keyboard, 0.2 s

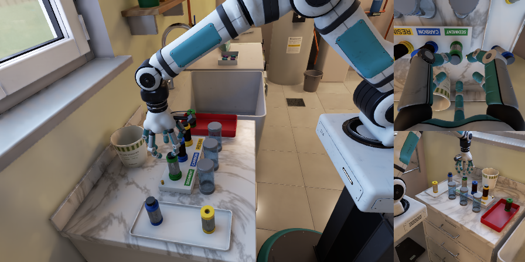R -139 470 566, 0 100 0, -91 0 -42, 62, tips 0 -39 147, 37 -12 146, 23 31 146, -23 32 147, -37 -12 147. Base. Camera 650, -5 59 81, 100 8 0

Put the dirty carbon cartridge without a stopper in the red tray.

> d12 f7 w43 x1
